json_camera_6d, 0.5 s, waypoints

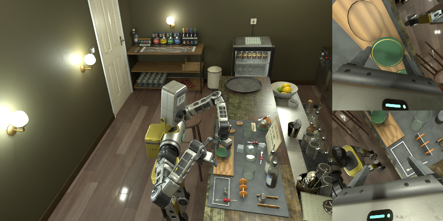R 219 280 1440, 34 48 81, 84 23 -49, 110. L 371 269 1718, 8 84 54, -54 -42 73, 88. Base. Camera 1249, -8 -84 -54
{"right": {"position": [0.219, 0.280, 1.440], "rotation": [0.428, -0.843, 0.326, 0.837, 0.235, -0.494], "gripper": 0.110}, "left": {"position": [0.371, 0.269, 1.718], "rotation": [-0.841, 0.346, -0.416, -0.536, -0.423, 0.731], "gripper": 0.088}, "base": [0.000, 0.000, 0.000]}

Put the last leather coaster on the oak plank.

{"right": {"position": [0.219, 0.281, 1.440], "rotation": [0.428, -0.843, 0.325, 0.838, 0.235, -0.493], "gripper": 0.110}, "left": {"position": [0.362, 0.316, 1.647], "rotation": [-0.836, 0.350, -0.423, -0.543, -0.414, 0.731], "gripper": 0.084}, "base": [0.000, 0.000, 0.000]}
